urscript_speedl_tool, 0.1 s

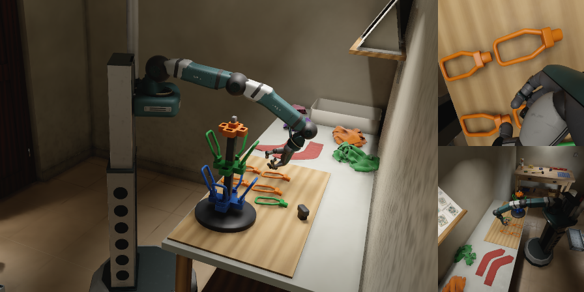R 259 756 1651, -94 34 -3, 33 92 22, 14, tips 17 27 106, 17 68 107, 6 43 74. Base. Camera 1727, 3 39 92, 100 -7 0

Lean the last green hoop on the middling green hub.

speedl(in_tool([-0.061, 0.012, 0.013, -0.02, 0.92, 0.99]), a=5)
rq_move(219)
set_thumb([0.000, 0.000, 0.000])
set_index([0.000, 0.000, 0.000])
set_middle([0.000, 0.000, 0.000])
set_base([0.000, 0.000, 0.00])
